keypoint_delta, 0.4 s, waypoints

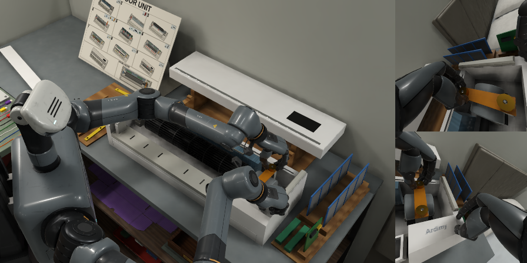R 210 1020 739, -2 99 17, 99 0 10, 5, tips 17 31 123, 25 61 125, 6 44 75, -13 40 67. L 243 1022 903, 2 100 2, -100 2 -5, 17, tips 16 -27 124, 25 -62 125, 6 -60 125, -13 -41 66. Base. Camera 1165, 0 69 72, 100 0 0

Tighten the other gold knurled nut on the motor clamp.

R501506501504501500494501499t502516495i499484493m500500498r500500498 L501501500517501504485501497t505464485i498518493m500517491r500500496 B500500500
